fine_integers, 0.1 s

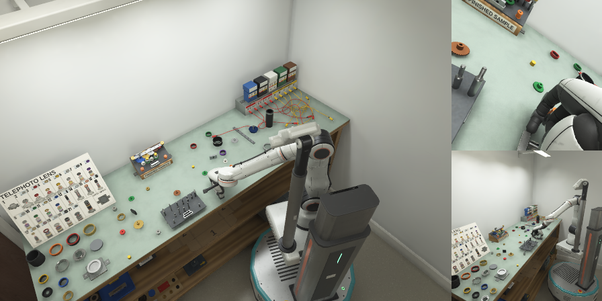R 280 426 819, 0 0 -100, 98 19 0, 18, tips 24 39 154, 25 93 156, 9 63 91, -15 60 82, -31 59 74. Base. Camera -673 519 2110, 69 -12 -72, -23 -97 -7
27961,42560,81901,19973,24218,-54,1800,2423,3881,15437,2471,9309,15604,924,6313,9149,-1463,5971,8187,-3084,5872,7426,0,0,0

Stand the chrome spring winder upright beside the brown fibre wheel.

28079,41816,81938,18162,25687,89,298,2425,4228,15387,2515,8998,15505,922,6273,9224,-1490,6004,8148,-3030,5872,7432,3,6,4
